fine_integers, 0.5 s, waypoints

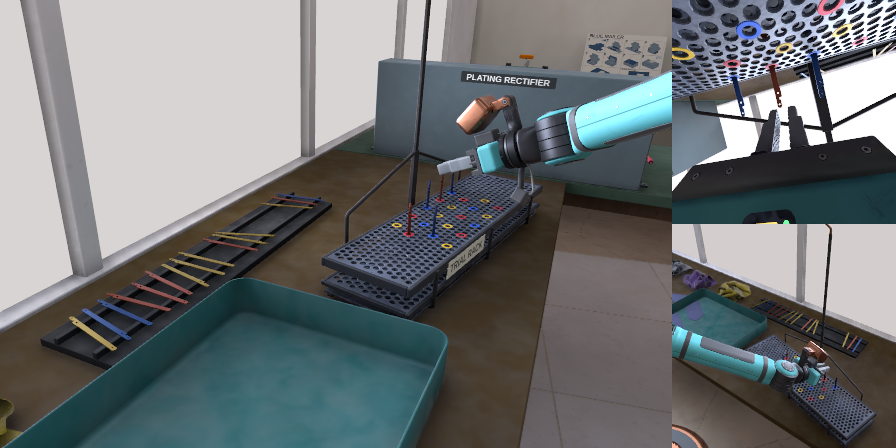R 745 -254 137, 90 14 -42, -14 99 3, 13. Base. Camera 189 600 438, 65 -65 -39, -70 -72 2
74514,-25378,13674,-1254,20058,1163,1313,0,0,0

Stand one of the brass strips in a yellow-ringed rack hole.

72789,-16431,19035,3767,21242,4483,1313,-7,1,2
